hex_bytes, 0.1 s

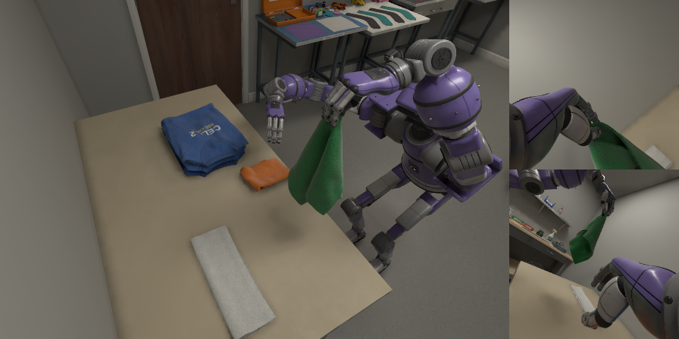R 92 696 806, -4 77 -64, -5 -64 -77, 51, tips 15 14 124, 21 80 125, 4 80 125, -12 80 122. L 175 384 526, -48 87 -16, 82 50 27, 0, tips 16 -42 123, 21 -57 125, 4 -56 124, -12 -54 122. Base. Camera 1697, 1 73 69, 100 -2 0

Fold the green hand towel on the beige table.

800800800800800800777800800800800800800800800800800800800800800800800800800FFF8008008008008008008008008008008008007FA816801
